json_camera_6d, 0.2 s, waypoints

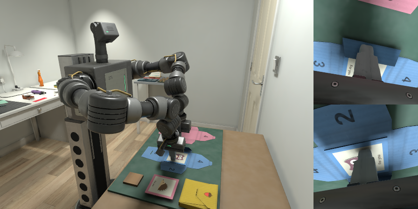R 73 236 845, 13 78 61, -94 -9 32, 0. L 105 190 929, 0 95 30, 94 10 -32, 0. Base. Camera 521, -1 -95 -32
{"right": {"position": [0.073, 0.236, 0.845], "rotation": [-0.307, 0.614, -0.727, -0.942, -0.088, 0.323], "gripper": 0.000}, "left": {"position": [0.105, 0.190, 0.929], "rotation": [0.332, -0.287, 0.899, 0.943, 0.096, -0.318], "gripper": 0.000}, "base": [0.000, 0.000, 0.000]}

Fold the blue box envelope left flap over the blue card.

{"right": {"position": [0.074, 0.242, 0.847], "rotation": [-0.308, 0.612, -0.728, -0.943, -0.092, 0.321], "gripper": 0.000}, "left": {"position": [0.115, 0.190, 0.956], "rotation": [0.331, -0.331, 0.883, 0.943, 0.097, -0.317], "gripper": 0.000}, "base": [0.000, 0.000, 0.000]}
